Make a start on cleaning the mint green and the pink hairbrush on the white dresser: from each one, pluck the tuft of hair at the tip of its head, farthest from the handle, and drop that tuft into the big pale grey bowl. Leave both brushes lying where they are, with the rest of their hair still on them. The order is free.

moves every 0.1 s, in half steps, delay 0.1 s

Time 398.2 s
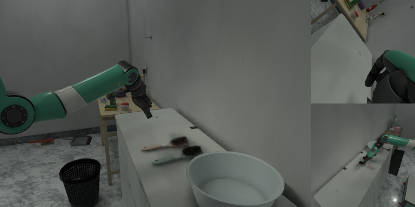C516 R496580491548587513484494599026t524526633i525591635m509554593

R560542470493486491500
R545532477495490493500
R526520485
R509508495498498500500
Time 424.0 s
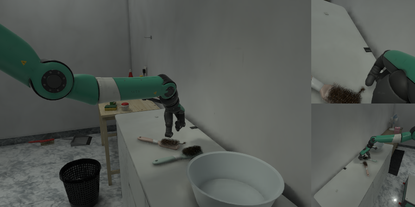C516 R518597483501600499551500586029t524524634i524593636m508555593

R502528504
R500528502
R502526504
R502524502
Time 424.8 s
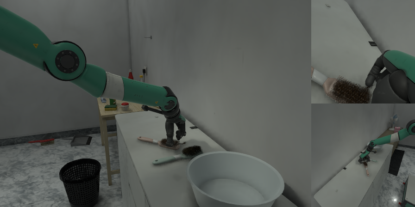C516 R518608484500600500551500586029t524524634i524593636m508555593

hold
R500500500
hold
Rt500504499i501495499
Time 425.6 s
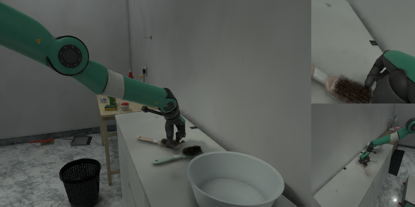C516 R518609484500600500551500586023t524528633i525588635m508555593

Rt500498500i500495500
Rt500501499i500498499
Rt501504499i501497499m500500498
Rm500500497
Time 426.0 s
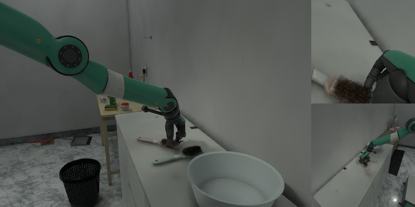C516 R518609484500600500551500586021t524528633i525584635m508555593

Rm500500497
Rt500503500i500497499m500500497
hold
R500500502i500497500
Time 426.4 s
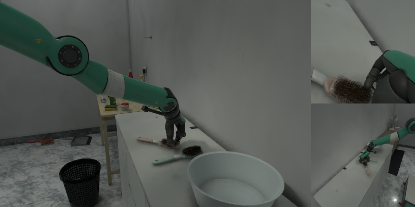C516 R518609484500600500551500586017t524531632i526583634m508555589

Rt500502500
Rt500503500i500497500
R498500500
Rt500503499i500496499
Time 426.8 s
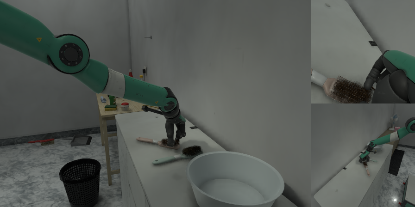C516 R518608484501600500551500586014t524533632i526581635m508555588

R500500500t500504499m500500499
hold
R500500500i500497500
Rt500502500
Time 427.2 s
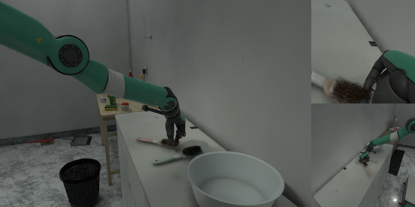C516 R518608485500600500551500586009t524536632i526578634m508555587

R500498500t501503500i501496499m500500499
Rt501504500i501495499
Rt501504500i501495499m500500499
Rt500505499i500495499m500500499
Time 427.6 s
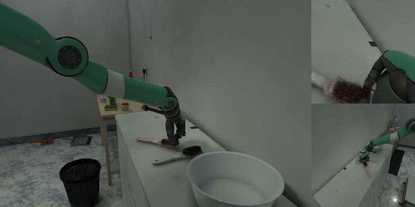C516 R519608485500600500551500586005t525539632i527575634m508555586

Rt500505499i500495499m500500498
Rt500505499i501495499
Rt500505499i501495499
Rt501505499i501495498m500500499
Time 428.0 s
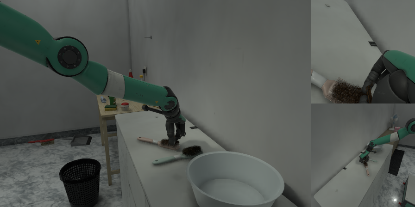C516 R518608485500600500551500586000t525545631i528569633m508555584

Rt501506499i501495498m500500498
Rt501506499i501494499
Ri501494498
Rt501507497i501493497m500501499
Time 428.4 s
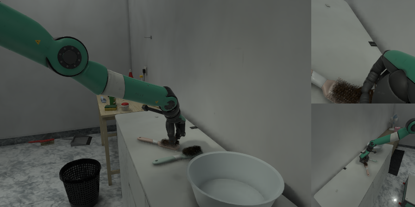C516 R519608485500600500551500586000t525549631i528566633m508555582

R498502500t500508497i501492497m500501499
Rt500509496i501491496m500501498
Rt501509496
Rt502510496i502490495
Rt502511495i502489494m500500499
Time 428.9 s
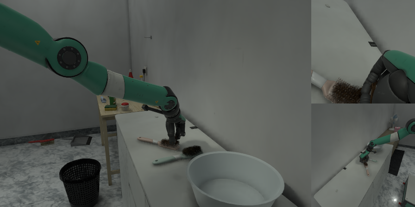C516 R518608485500600500551500586000t524549631i528565634m508556581

hold
R500504498506500499500m500500499
R498502496515500494500t501511495
R495498493519500488500
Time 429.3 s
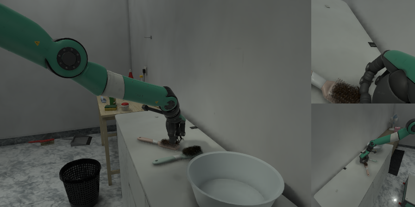C516 R519608485501600503551497586000t525550631i532564634m508556579

R493498491524498485500
R493500489530498483500i498489494
R493502487530500483500t503510495
R492502485524502485500
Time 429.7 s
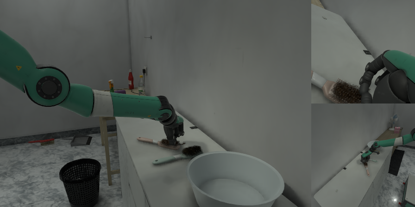C516 R518607484511598519549478584000t523552631i532564634m508556579

R492506483517502490500t504511495i500488493
R492508483
R490508483
R490510483
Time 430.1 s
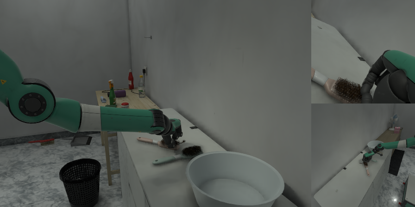C516 R517607481518593531548464580000t522551632i528564635m508556579

R490512485
R492512485m500500499
R490512483
R490512483
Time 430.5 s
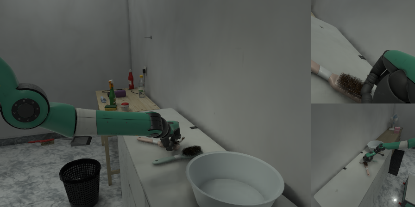C516 R515609478518593531548464580000t522551632i528564634m508556579

R491508487496500502500
R493504487491500505500
R491502487489498507500
R493498489487500507500
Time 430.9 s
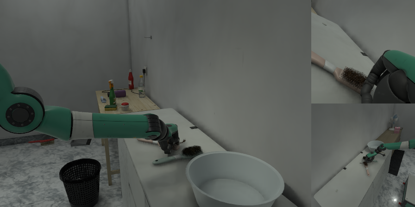C516 R512611475517595528548467581000t522551632i528564635m508556578

R495496489485500508500t504512494
R495496491485500510500
R497498492487500509500
R497500494489500507500t504508496i502492495m500501499
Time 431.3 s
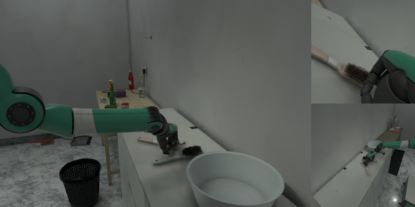C516 R511610472511598518550479584000t522551632i528564635m508556578

R498498496492500503500t503504498i501496497m500501497
R498496498496500502500t502500500i500500499
R500492498496500502500t502498500i500501500m500499501
R500486500494500503500i500501500m500499505
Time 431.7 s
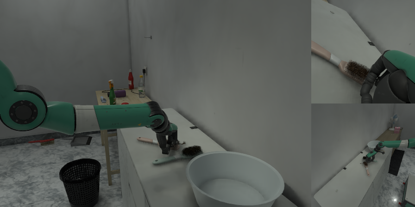C516 R510610470507599512550486585000t522550632i528565635m508557576

R504474504493500505500m500499506
R505462509491500505500m500499506
R508454515491500505500
R510450521491500505500
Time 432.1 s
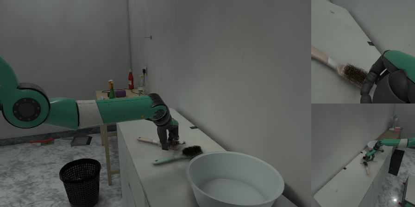C516 R511605471505600507551491586000t523549632i528566635m508555582

R514444522491500505500m500500501
R512444519491500505500t501504499i501497498m500500502
R510450517t502509496i502492495m500500501
R507458513498500502500m500500496
